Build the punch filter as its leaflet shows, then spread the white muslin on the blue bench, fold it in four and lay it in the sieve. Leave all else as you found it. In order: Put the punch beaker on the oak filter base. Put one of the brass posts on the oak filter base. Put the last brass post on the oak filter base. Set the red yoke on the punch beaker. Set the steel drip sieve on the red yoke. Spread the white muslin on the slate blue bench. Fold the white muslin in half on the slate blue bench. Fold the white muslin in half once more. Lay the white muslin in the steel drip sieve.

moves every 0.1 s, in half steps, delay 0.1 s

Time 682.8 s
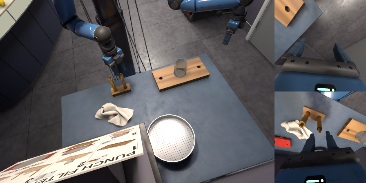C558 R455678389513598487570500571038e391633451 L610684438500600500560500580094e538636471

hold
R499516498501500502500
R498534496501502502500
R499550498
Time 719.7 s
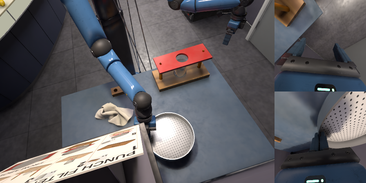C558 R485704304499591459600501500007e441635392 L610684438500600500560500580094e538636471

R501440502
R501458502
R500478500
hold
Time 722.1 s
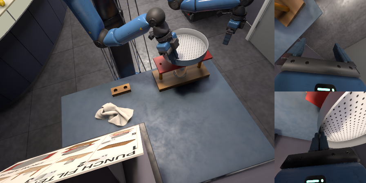C558 R528659381537590478555498584007e438641417 L610684438500600500560500580094e538636471

R506512511
R502504504
R501498502504500498500
hold
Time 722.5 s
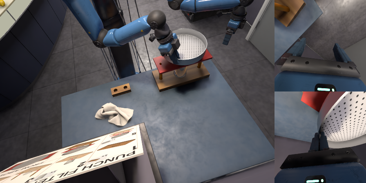C558 R529661383539590481550497587007e437641417 L610684438500600500560500580094e538636471

hold
R498498501503500501500
hold
hold
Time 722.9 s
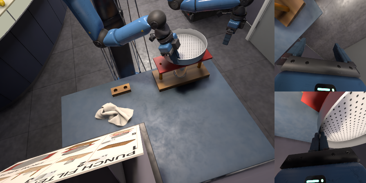C558 R529661383538591481550497587007e437641417 L610684438500600500560500580094e538636471

hold
R501502502504500498500
R501508502
R501510502
R501508502
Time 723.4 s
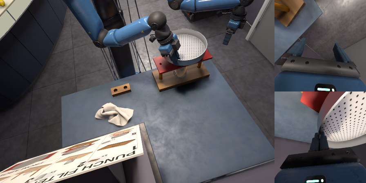C558 R529663383538591482550496587007e437641417 L610684438500600500560500580094e538636471

R501508502
R500508500
R498508501
R499510503
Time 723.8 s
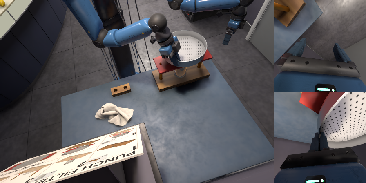C558 R530665383538591482550496587007e437641417 L610684438500600500560500580094e538636471

R499510503
R498508501
R500508500
R500508500
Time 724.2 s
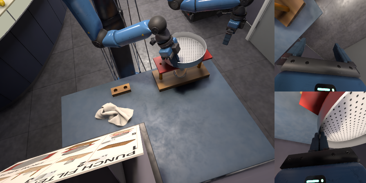C558 R529668383538591482550496587007e436641418 L610684438500600500560500580094e538636471

R498508501
R499508503
R499508503
R498508501
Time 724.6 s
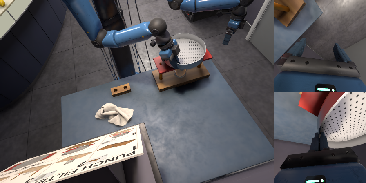C558 R530670384538591482550496587007e435641418 L610684438500600500560500580094e538636471

hold
R500500500503500501500
hold
hold
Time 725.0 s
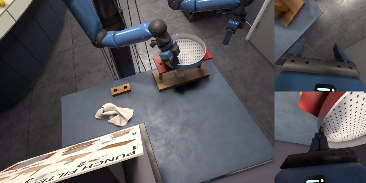C558 R529671383538591483550496587007e435641418 L610684438500600500560500580094e538636471

R499500503500500500519 L500480500500500500460
R499498503 L498460501500500500460
R500484500 L499452503500500500460
R500466500 L499458503
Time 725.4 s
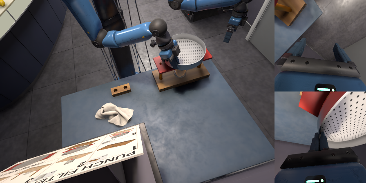C558 R529671384537591482550497587007e435641418 L610679438500600500560500580094e539636471

R492452498 L500474500500500500460
R478450494502500504514 L500492500500500500467
R446464484504502512500
R411484475508504519500
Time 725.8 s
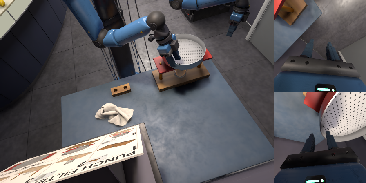C558 R526661382536592483550496587040e437641417 L610674438500600500560500580040e540636470

R389510476511504521500
R381534482512504523500
R383556490511504521500
R390568498509504520500
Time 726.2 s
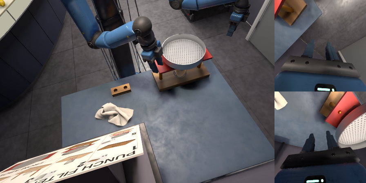C558 R502665378521597490553497585040e429642418 L610674438500600500560500580040e540636470

R401580506509504520500
R411590512509504520500
R426592515507504517500
R441588516507504512500
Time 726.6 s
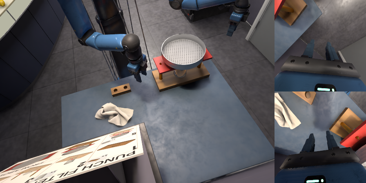C558 R483680379508600496555499583040e416643426 L610674438500600500560500580040e540636470

R461568512505502509500
R479544507504502507500
R492520502
hold
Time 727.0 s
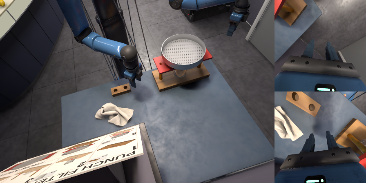C558 R474696381500600500557500582040e411642430 L610674438500600500560500580040e540636470

hold
hold
hold
B500498496
B502491484
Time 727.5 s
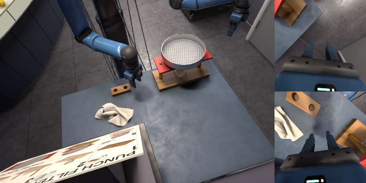C558 R474696381500600500557500582040e411642430 L610674438500600500560500580040e540636470

B503482467
R495502496 L494496494 B504474452
B505469441
B506465436
